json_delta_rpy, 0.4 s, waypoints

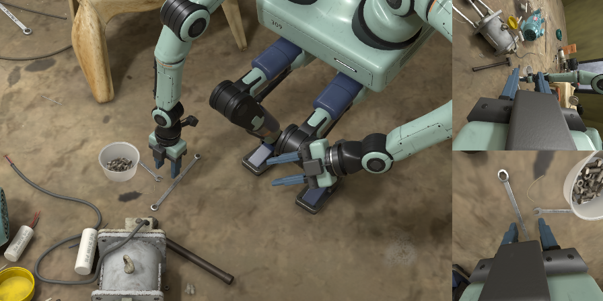R 266 -241 63, 0 -1 -100, 10 -99 1, 45. L 329 152 431, 47 -75 -47, -31 -64 70, 36. Camera 1221 717 1671, -52 -41 -75, -66 75 5

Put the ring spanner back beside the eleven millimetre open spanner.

{"right": {"position": {"x": 0.6, "y": -20.8, "z": 102.0}, "rotation": {"roll": 0.5, "pitch": -0.2, "yaw": 0.3}, "grip": 0.64}, "left": {"position": {"x": 0.0, "y": 0.1, "z": 0.0}}}
